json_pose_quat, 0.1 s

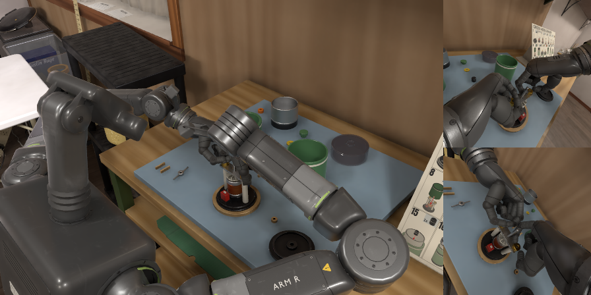R 438 -33 108, 0 0 -100, 88 48 0, 1, tips 6 36 106, 29 58 108, 6 45 70, -10 41 62, -22 41 56. L 433 21 114, -34 -75 -58, -91 42 -1, 0, tips 20 -41 104, 19 -53 105, 7 -43 69, -10 -41 61, -22 -40 56. Base. Camera -84 -587 745, 52 62 -59, 74 -67 -6
{"right": {"position": [0.438, -0.033, 0.108], "rotation": [0.000, 0.510, 0.860, -0.002], "gripper": 0.001, "thumb": [0.006, 0.036, 0.106], "index": [0.029, 0.058, 0.108], "middle": [0.006, 0.045, 0.070], "ring": [-0.010, 0.041, 0.062], "little": [-0.022, 0.041, 0.056]}, "left": {"position": [0.433, 0.021, 0.114], "rotation": [0.386, 0.477, -0.749, 0.253], "gripper": 0.000, "thumb": [0.020, -0.041, 0.104], "index": [0.019, -0.053, 0.105], "middle": [0.007, -0.043, 0.069], "ring": [-0.010, -0.041, 0.061], "little": [-0.022, -0.040, 0.056]}, "base": [0.000, 0.000, 0.000]}

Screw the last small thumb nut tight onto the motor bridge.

{"right": {"position": [0.438, -0.034, 0.107], "gripper": 0.000, "thumb": [0.013, 0.043, 0.104], "index": [0.024, 0.051, 0.106], "middle": [0.006, 0.045, 0.069], "little": [-0.021, 0.041, 0.055]}, "left": {"position": [0.432, 0.021, 0.107], "rotation": [0.388, 0.478, -0.748, 0.248], "thumb": [0.018, -0.040, 0.105], "index": [0.019, -0.054, 0.107], "middle": [0.007, -0.044, 0.068], "little": [-0.021, -0.040, 0.056]}}
